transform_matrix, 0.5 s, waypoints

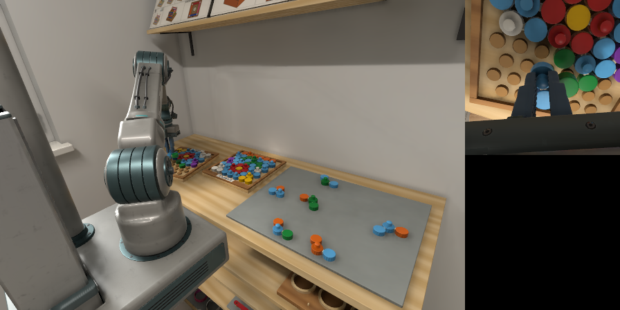R 431 524 87, -1 0 -100, 53 -85 -1, 13. Base. Camera -123 -471 524, 63 66 -41, 69 -72 -9
matrix: 0.848 0.529 -0.012 0.431 0.529 -0.848 -0.001 0.524 -0.011 -0.006 -1.000 0.087; gripper: 0.013
base: 0.000 0.000 0.000

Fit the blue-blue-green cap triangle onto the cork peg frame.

matrix: 0.742 0.670 -0.006 0.430 0.670 -0.742 0.005 0.593 -0.001 -0.008 -1.000 0.073; gripper: 0.000
